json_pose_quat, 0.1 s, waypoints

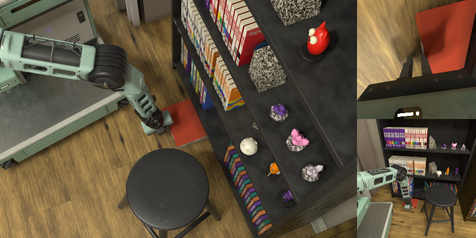R 473 326 22, 4 24 -97, 16 96 24, 20. Camera 1037 38 1610, -33 21 -92, 52 85 0
{"arm": {"position": [0.473, 0.326, 0.022], "rotation": [0.008, 0.084, 0.989, 0.121], "gripper": 0.020}}

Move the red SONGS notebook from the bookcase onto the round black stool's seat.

{"arm": {"position": [0.473, 0.332, 0.023], "rotation": [0.009, 0.084, 0.988, 0.130], "gripper": 0.021}}
